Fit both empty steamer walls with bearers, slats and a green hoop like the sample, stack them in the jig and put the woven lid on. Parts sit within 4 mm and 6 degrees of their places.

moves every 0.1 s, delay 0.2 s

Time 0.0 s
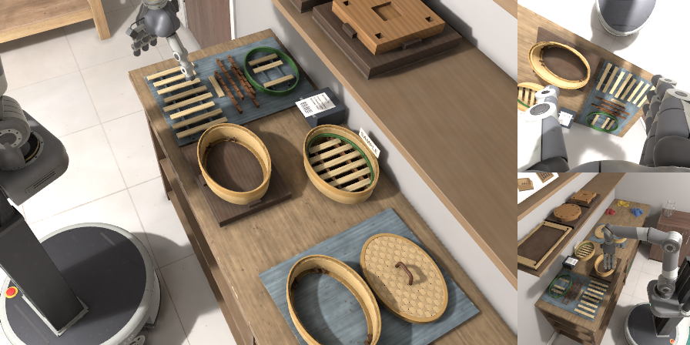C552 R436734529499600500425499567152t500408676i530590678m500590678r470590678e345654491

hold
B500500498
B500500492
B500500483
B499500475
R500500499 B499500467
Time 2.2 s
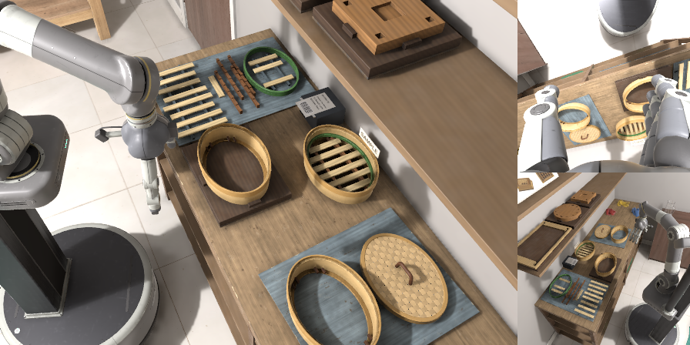C552 R441734431500600501493499600152t500408676i530590678m500590678r470590678e350654467

B499500432
B499500437
B499500443
R500500501 B499500450
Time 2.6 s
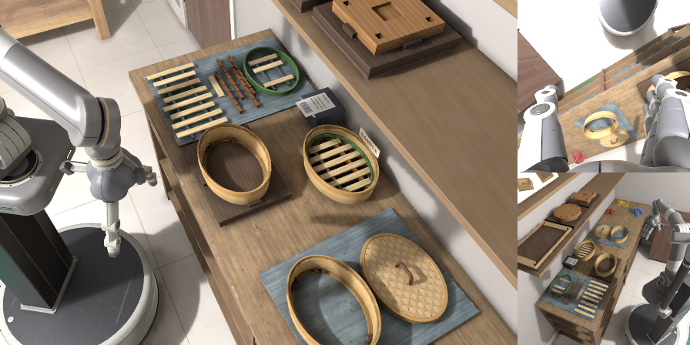C552 R427734402500600501518499598152t500408676i530590678m500590678r470590678e347654460

R500500501 B499500456
B499500463
B500500471
R501500501 B500500479
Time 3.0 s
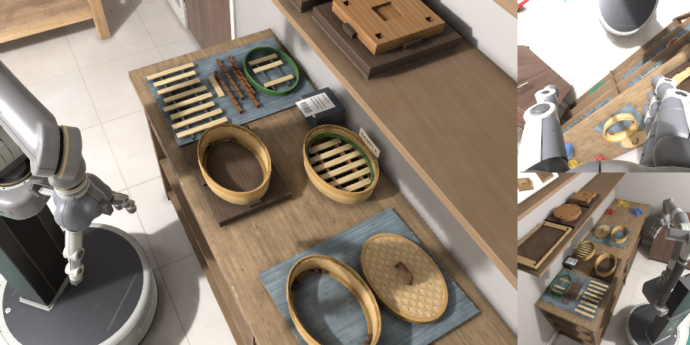C552 R415734387500600501533499595152t500408676i530590678m500590678r470590678e345654456

B500500487
hold
B503500505
B508500516
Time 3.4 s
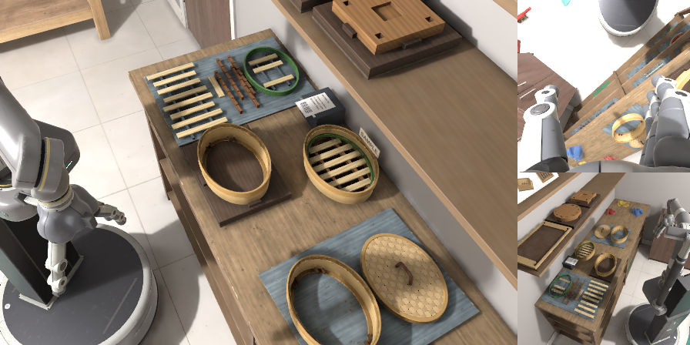C552 R410734382500600501538499593152t500408676i530590678m500590678r470590678e344654454

B514500529
R502500501 B519501540
B524501550
B529502557
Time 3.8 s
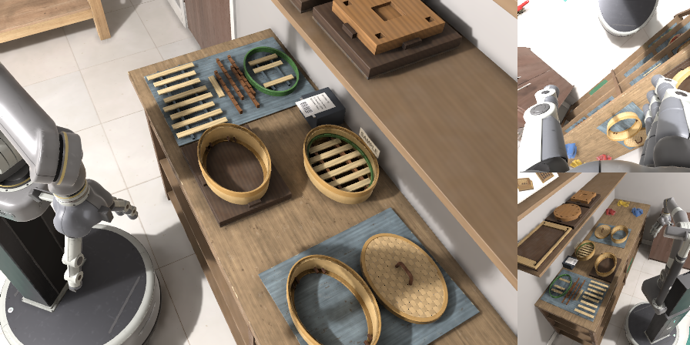C552 R419734386500600501532499595152t500408676i530590678m500590678r470590678e347654454

R501500500 B532502564
R502501501 B535502569
B537503573
B538503577
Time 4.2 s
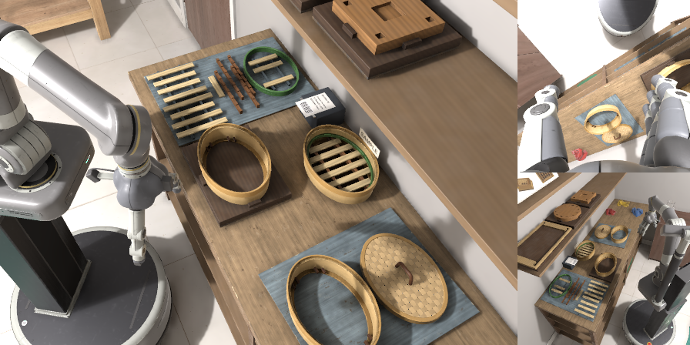C552 R446734402500600501514499599152t500408676i530590678m500590678r470590678e362654456

B538503576
B538503574
B536503571
B534502566
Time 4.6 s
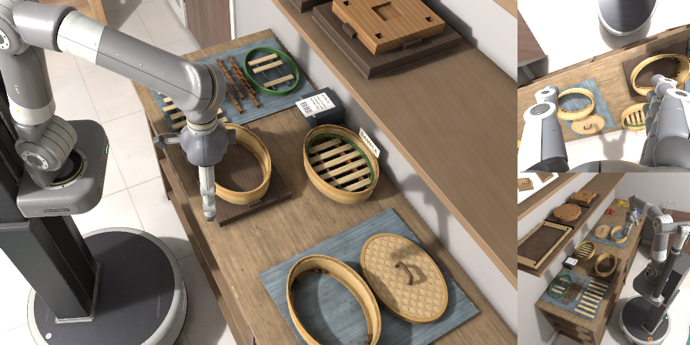C552 R475734430500600501491499600152t500408676i530590678m500590678r470590678e380654462

R499499500 B530502558
R499499499 B526502552
B522501543
B517501532
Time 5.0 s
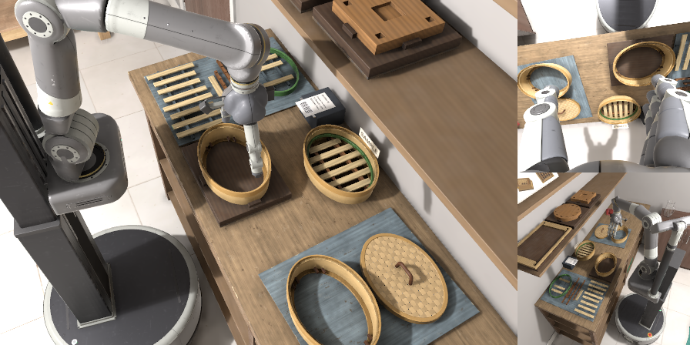C552 R494734458499600501471499596152t500408676i530590678m500590678r470590678e395654471

B511501522
R499500498 B505501511
hold
hold
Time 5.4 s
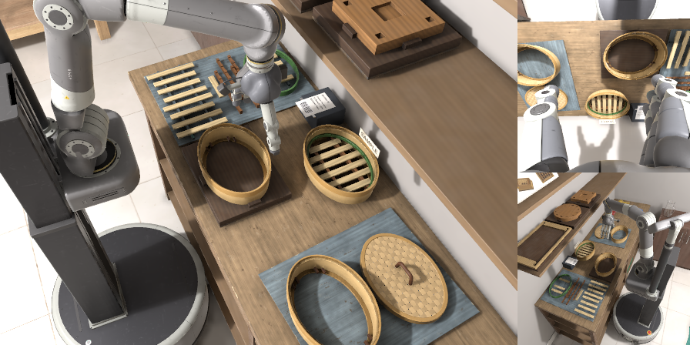C552 R501734472499600500463499593152t500408676i530590678m500590678r470590678e402654477

hold
hold
Ri500501500m500501500r500501500 B500500500
Rt500494497i500507497m500507497r500507497
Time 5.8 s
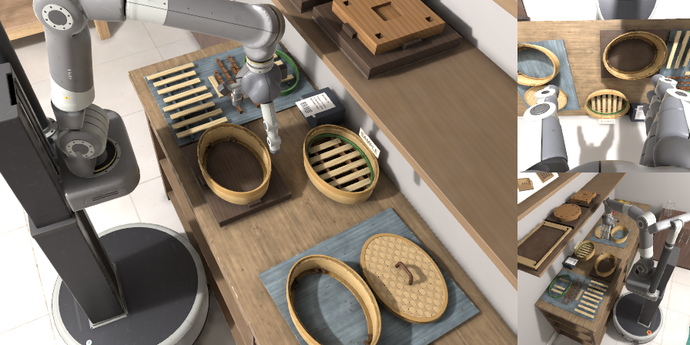C552 R500734471500600501463499593152t500408676i530590678m500590678r470590678e402654477

Rt500484490i500516491m500516491r500516491
Rt500475483i500518489m500518489r500518489
Rt500478483i500517489m500517489r500517489
Ri500515489m500515489r500515489
Rt500493493
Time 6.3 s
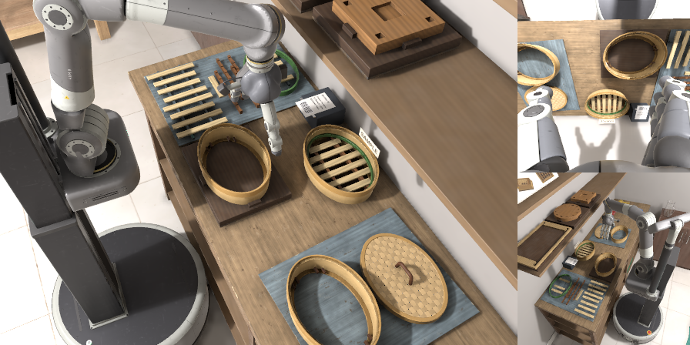C552 R500734471500600501463499593152t500395668i530604671m500604671r470604671e402654477

hold
hold
R499503513501505500500t500507506i500493503m500493503r500493503
R499507527502510501500t500512510i500487508m500487508r500487508
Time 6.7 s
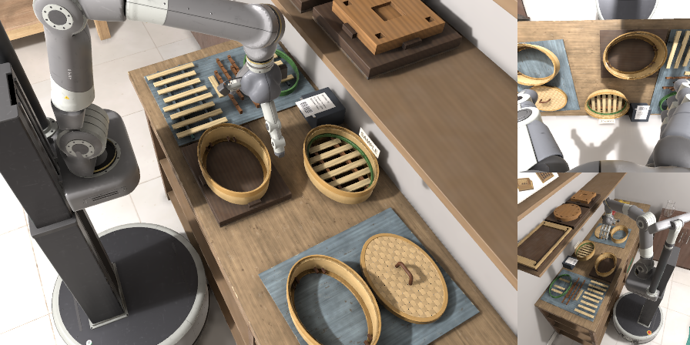C552 R500734471500600501463499593152t500381657i530618661m500618661r470618661e402654477

R498515542503515501500t500512511i500488508m500488508r500488508
R498524552504519500500t500512510i500489508m500489508r500489508
R496530557505521500500t500514510i500487509m500487509r500487509
R496532557505521500500t500519509i500487508m500487508r500487508
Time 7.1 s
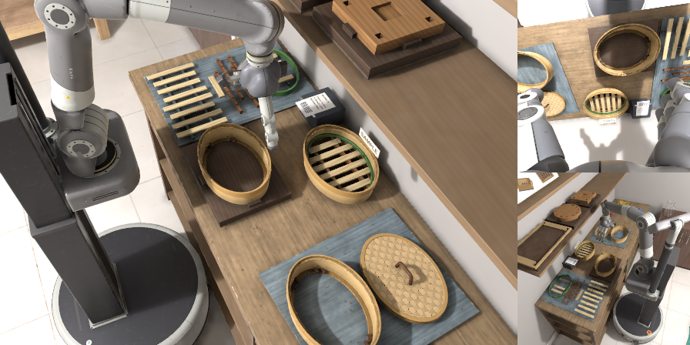C552 R500737482499600503477496597152t500389664i530608667m500608667r470608667e403654478

R497533557506520499500t500519506i500487506m500487506r500487506
R497533557506520498500i500488504m500488504r500488504
R496534557506521498500t500500501i500490502m500490502r500490502
R496534557506521498500t500492499i500487501m500487501r500487501
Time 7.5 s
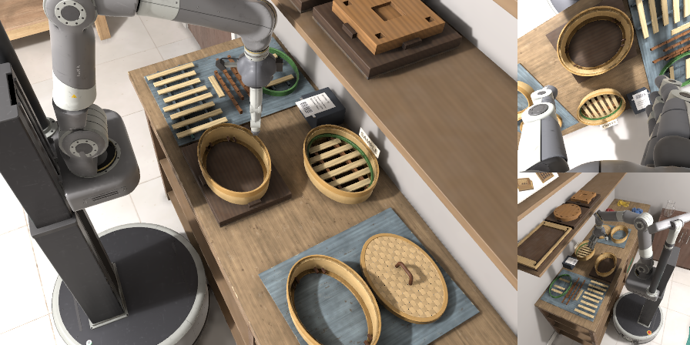C552 R498752507500600510509490599152t500409675i530593676m500593676r470593676e405655481

R496535557505520498500t500494500i500488500m500488500r500488500
R496535556505520497500t500506500i500489499m500489499r500489499
R496536557505520496500t500513501i500490500m500489500r500489500
R496536556505520496500t500512500i500489500m500489500r500489500
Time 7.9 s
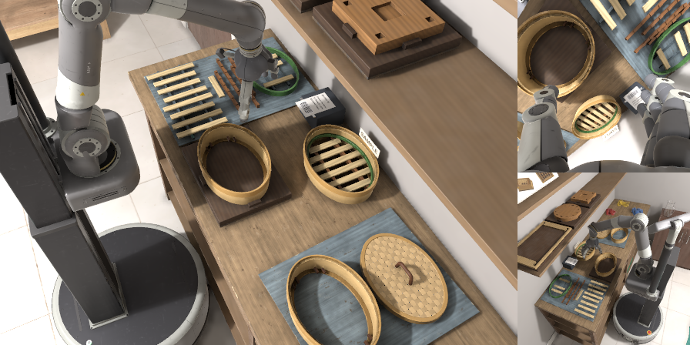C552 R497767532506599515539484590147t500406675i530577679m500577679r470577679e410656487

R496536556505520496500t500510499i500488500m500488500r500488500
R496537556505520496500t500511499i500489500m500489500r500489500
R496538555505520495500t500512500i500488500m500488500r500488500
R496538553504519495500t500512500i500488500m500488500r500488500
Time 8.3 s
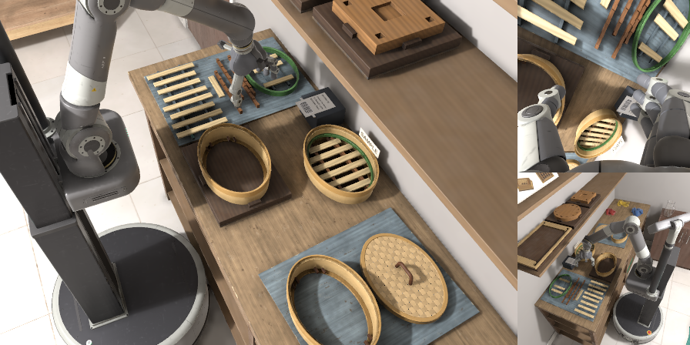C552 R495783557515597517565477573119t500420676i530563678m500563678r470563678e417660498

R496535547503516496500t500512500i500488500m500488500r500488500
R497531539502513496500t500512500i500488500m500489500r500489500
R499524527502509497500t500513500i500495500m500495500r500495500
R499517516502505498500t500512500i500495500m500495500r500495500
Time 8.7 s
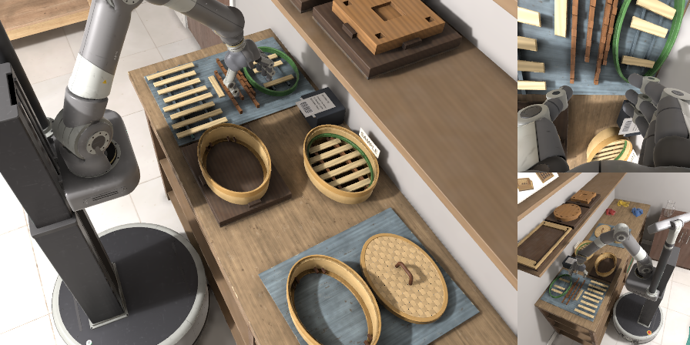C552 R493800579525596515581471550091t500433676i530548678m500548678r470548678e421669518

R501509506501502498500t500511500
Rt500511500i500498500m500498500r500498500
R500500500t500501500i500498500m500498500r500498500
R500500499500500500500t500507499i500495499m500495499r500495499
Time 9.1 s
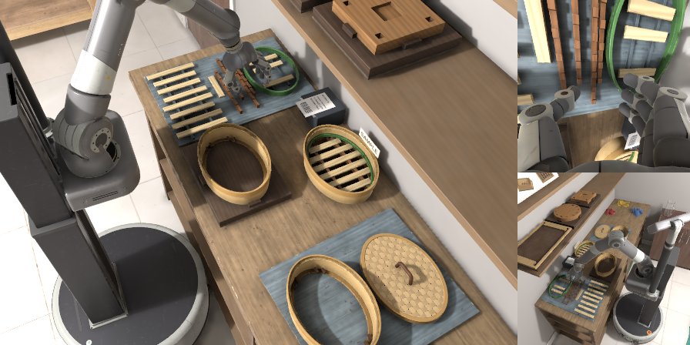C552 R493808587529595514585468542070t500447676i530541678m500541678r470541678e420675528

Rt500505500i500500499m500500499r500500499
R500500500t500505500i500501500m500501500r500501500
Rt500503499i500500501m500501500r500501500
Rt500502500i500501501m500501501r500501501
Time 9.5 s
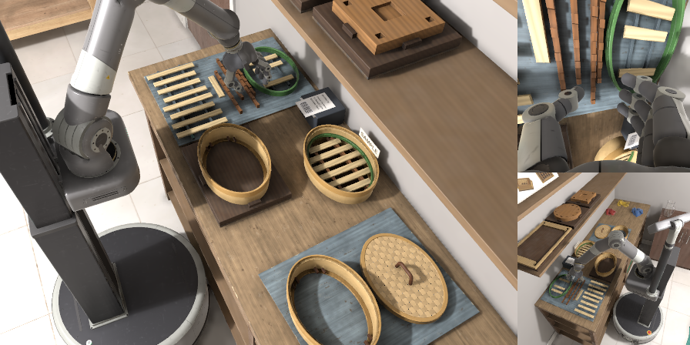C552 R493808587529595514585467542062t500453676i530538678m500538678r470538678e420675528

Ri500501500
Rm500501500r500501500
R501500499
R504502494500501500500
R507504489500502500500
R506503491
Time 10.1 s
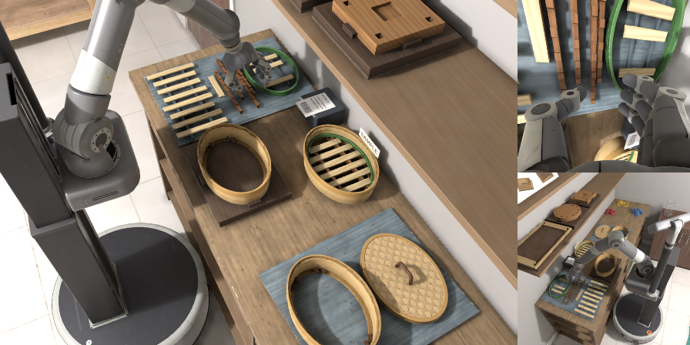C552 R493808587529595514585467542059t500458676i530540678m500540678r470540678e420675528

hold
hold
hold
hold
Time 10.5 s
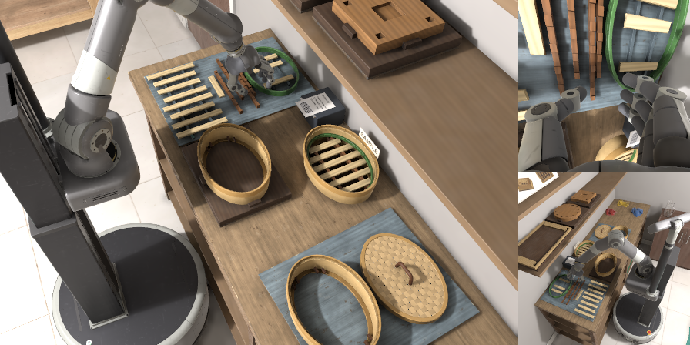C552 R495809584529595514585467540060t500458676i530540678m500540678r470540678e421675527

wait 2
R500510499
R500520499
R500522499
R499516501
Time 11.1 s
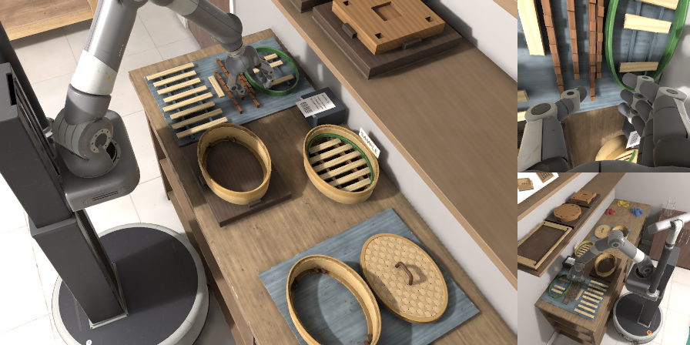C552 R495810584530595514585467540060t500458676i530540678m500540678r470540678e422676528

R496508506
R494503513
R493500516
R492499517
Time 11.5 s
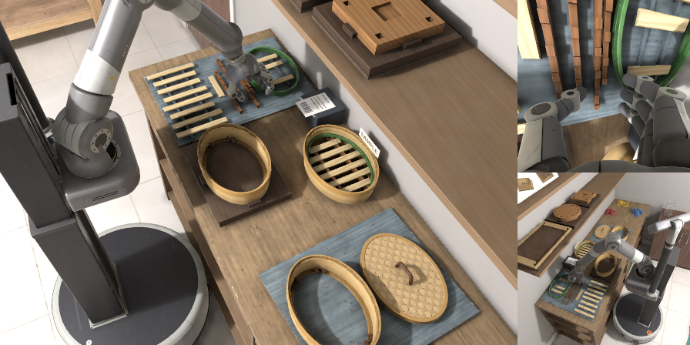C552 R494818585529595514585467541060t500458676i530540678m500540678r470540678e423679532

R492500517
R492501516
R493500516
R493499515
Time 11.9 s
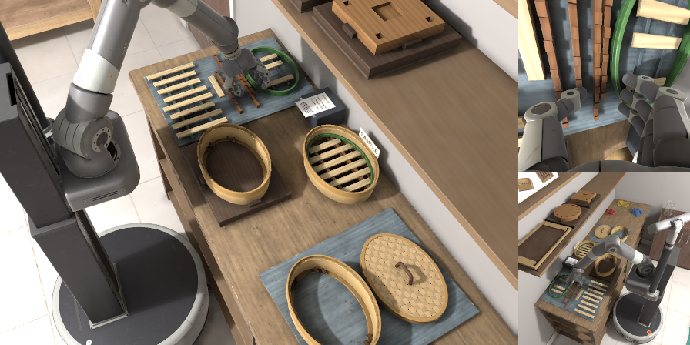C552 R491818592530595514585467540060t500458676i530540678m500540678r470540678e421681536

R496499508
R499500502
hold
hold
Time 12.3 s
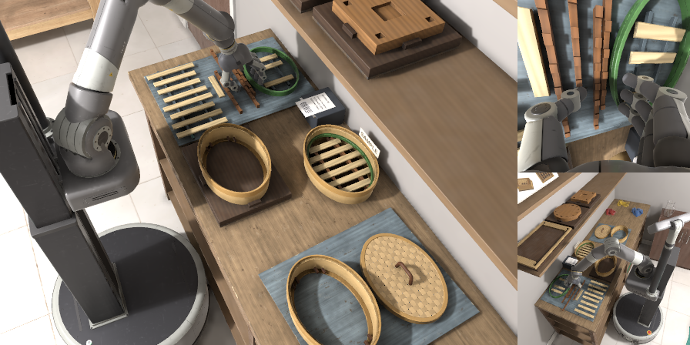C552 R488818598530595514585467540060t500458676i530540678m500540678r470540678e418682539

hold
R500498499
R501495499
R499485502500500501500
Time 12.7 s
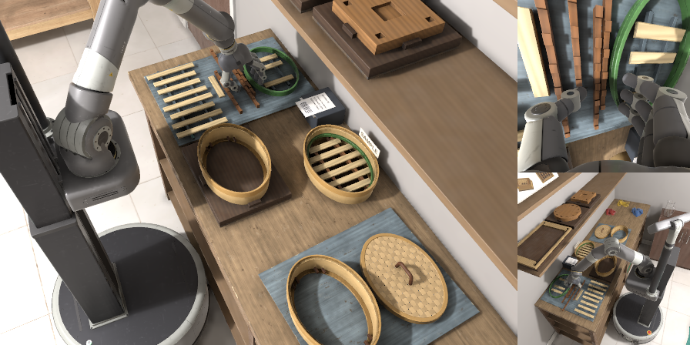C552 R488818598530595514585467540060t500458676i530540678m500540678r470540678e418682539

R494476508499500502500
R482477525498500505500
R469484542496500509500t500504500i500496500m500496500r500496500
R463492551494500511500t500512500i500488500m500488500r500488500
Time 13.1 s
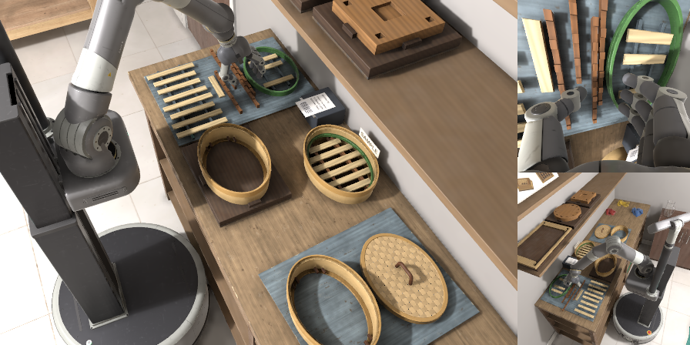C552 R487812599528595513586469541060t500458676i530540678m500540678r470540678e417680536

R463498552494500511500t500512500i500488500m500488500r500488500
R467504546496500510500t500512500i500488500m500488500r500488500
R473509538497500508500t500508500
R482513525498500506500t500506498i500497499m500497499r500497499
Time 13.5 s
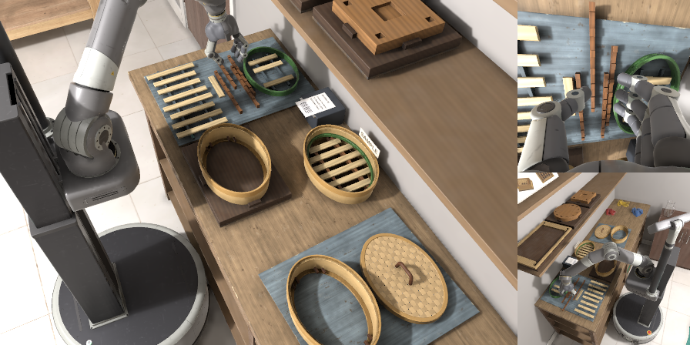C552 R470807622512599505590487542039t500468676i530530678m500530678r470530678e416687545

R490513514499500503500t500503500i500497500m500497500r500497500
R496508505t500504500i500495500m500496500r500496500
hold
Rt500504499i500498500m500498500r500498500
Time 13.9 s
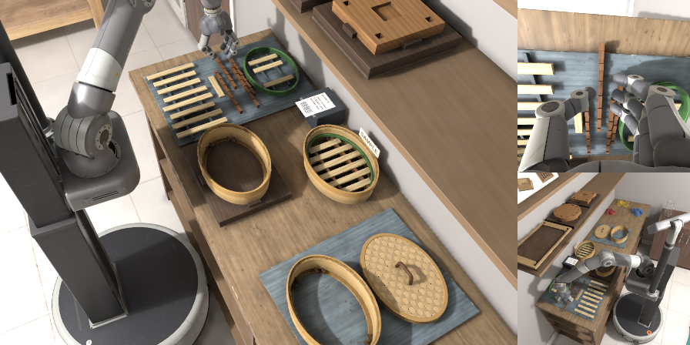C552 R463813632505600502590495543026t500474675i530524678m500524678r470524678e417698553

Rt500512496i500495498m500494498r500494498
Rt500502500i500499500m500499500r500499500
Rt500505498i500496499m500497499r500497499
Rt500495502i500502501m500502501r500502501
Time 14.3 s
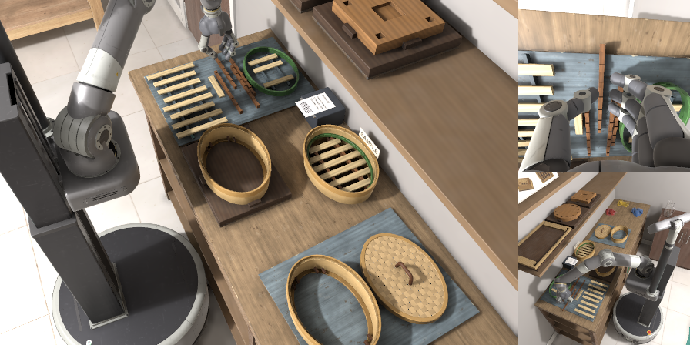C552 R462813632505600502590494543017t500480674i530520677m500520677r470520677e417698553

Rm500501501r500501501
hold
hold
R499506500
R498513501500500501500
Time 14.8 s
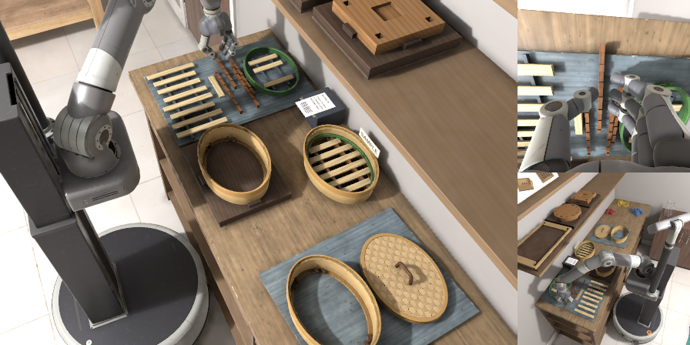C552 R462813632505600502590494543018t500479675i530520678m500520678r470520678e417698553

R498516501
R499514501
R499510500
R499507500
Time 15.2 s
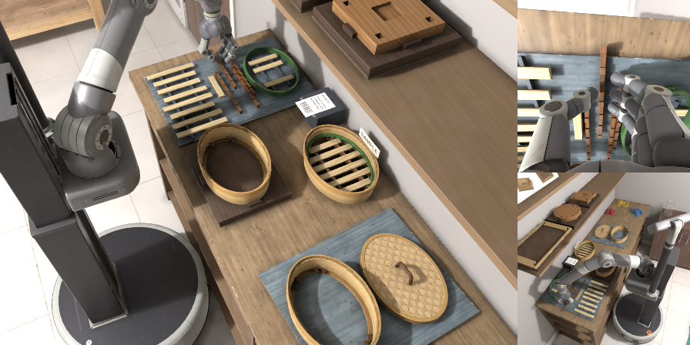C552 R462817632504600502590495543019t500478676i530520678m500520678r470520678e417700554

R500505499
R500503499
hold
hold
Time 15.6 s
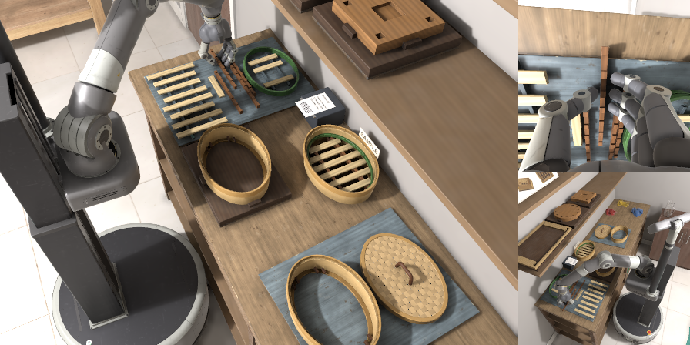C552 R462821632504600502590495543019t500478676i530520678m500520678r470520678e418702555

Rt500503500i500496500m500496500r500496500
Rt500504500m500495500r500495500
Rt500504500i500495500m500495500r500495500
Rt500504500i500495500m500495500r500495500
Rt500504500i500495500m500495500r500495500
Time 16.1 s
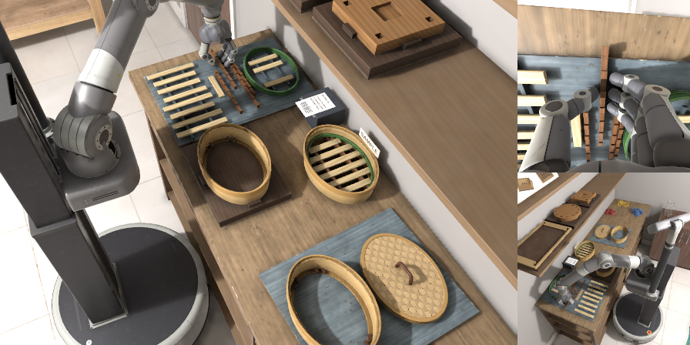C552 R462821632504600502590495543016t500479676i530518678m500518678r470518678e418702555

Rt500504500i500495500m500495500r500495500
Rt500499500i500498500m500499500r500499500
Rt500503498i500499499m500498499r500498499
Rt500507497i500497498m500497498r500497498
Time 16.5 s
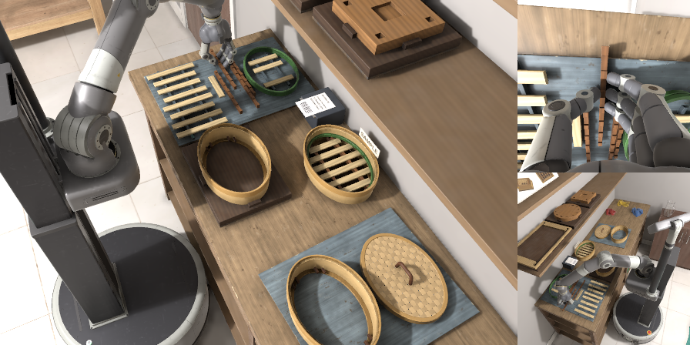C552 R462821632504600502590495543007t500482676i530513679m500513679r470512679e418702555

Rt500511496i500496498m500495498r500495498
R500500500r500496498
hold
Rt500509497
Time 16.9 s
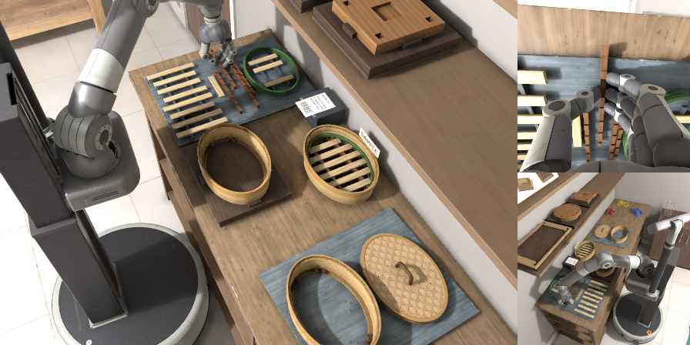C552 R462821632504600502590495543006t500483675i530512678m500512678r470512678e418702555

Rr500495498
hold
hold
hold
R500499500
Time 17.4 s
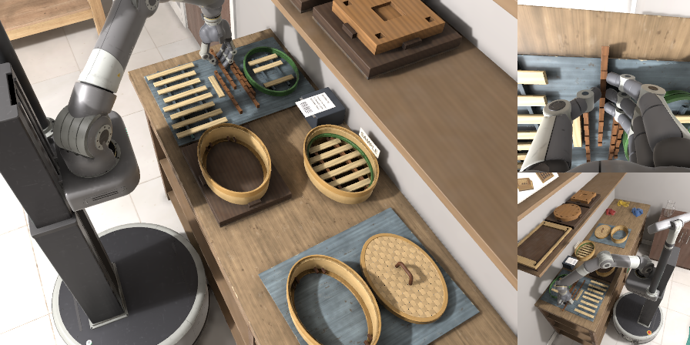C552 R462821632504600502590495543005t500484676i530513678m500512678r470512678e418702555

R500497500
R500494499
R500485495
R501475488
R502469470499500501500
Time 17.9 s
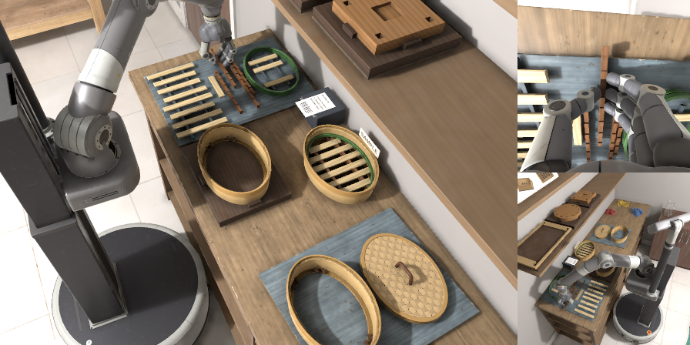C552 R462819632504600502590495543005t500484676i530513678m500512678r470512678e418702555

R503470452499500502500e495460470
R503474442499500502500
R503478438498500502500
R503482437498500503500
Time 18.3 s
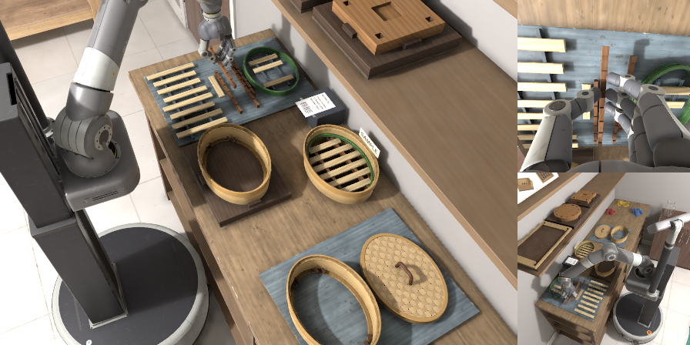C552 R463807616503600502590496543005t500484676i530513678m500512678r470512678e416688546

R504484436498500503500
R504486435497500503500
R503487435497500503500
R503489435498500503500
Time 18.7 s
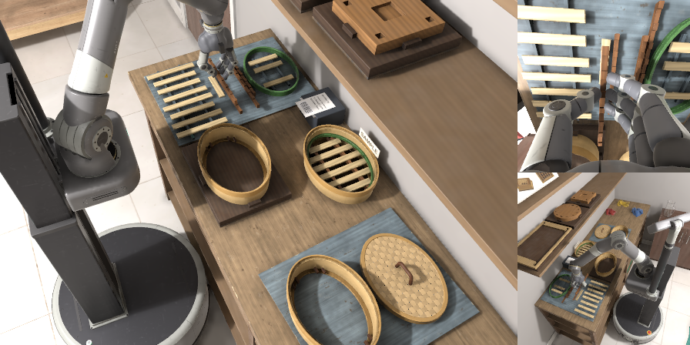C552 R464799589500600501590500543005t500484676i530513678m500512678r470512678e414672528

R504490435498500503500
R504492434497500503500
R504494434497500503500
R504495434498500503500
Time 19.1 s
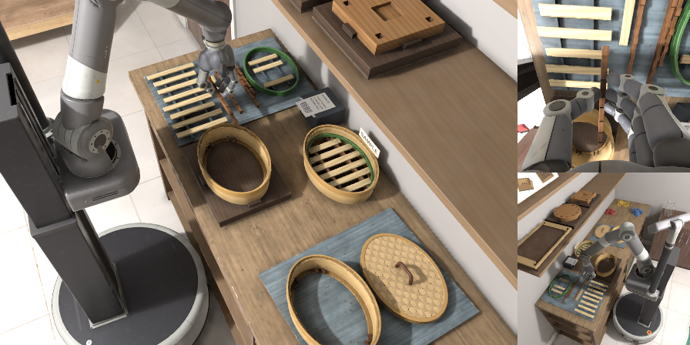C552 R466794560496600499590504543005t500484676i530513678m500512678r470512678e412663511

R504496434498500503500
R504499434498500503500
R504503436497500503500
R503508443
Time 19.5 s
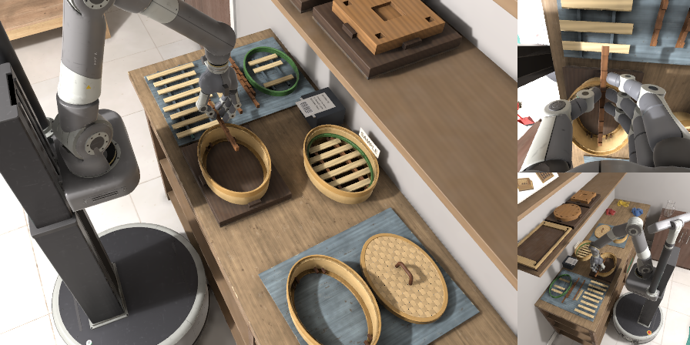C552 R467792531492600498590508543005t500484676i530513678m500512678r470512678e409658498

R503511454498500502500
R502514470
R501515484
R501509493
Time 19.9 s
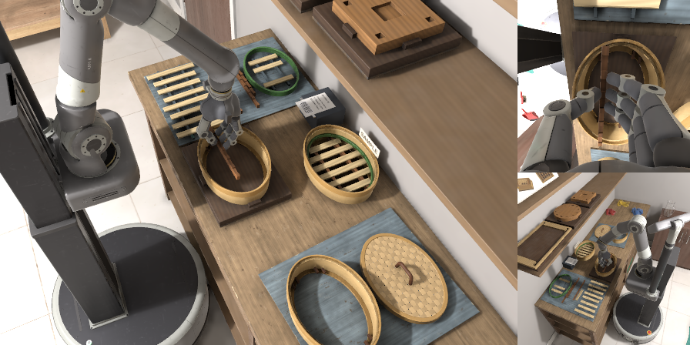C552 R469796509489599496590512543005t500484676i530513678m500512678r470512678e409657491

hold
hold
hold
hold
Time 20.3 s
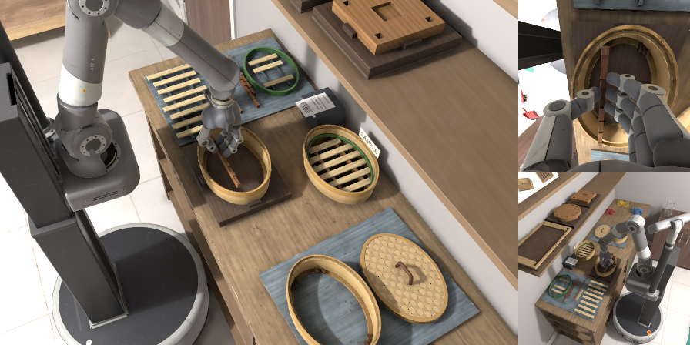C552 R469799506489599495590512543005t500484676i530513678m500512678r470512678e412658492

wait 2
R499509500
R498518500
R498522500
R498522499
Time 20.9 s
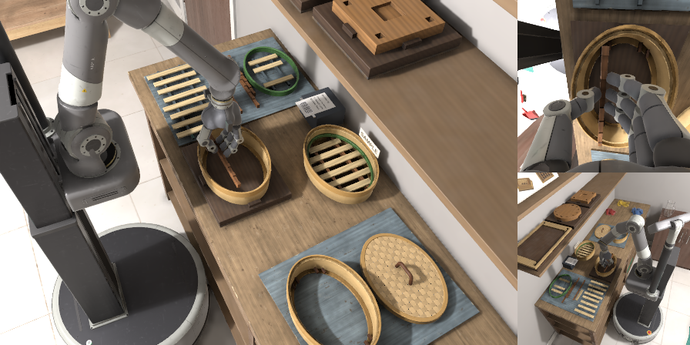C552 R469799506489599495590512543005t500484676i530513678m500512678r470512678e413658493

R498519499
R498514500
R499508500
R500505500
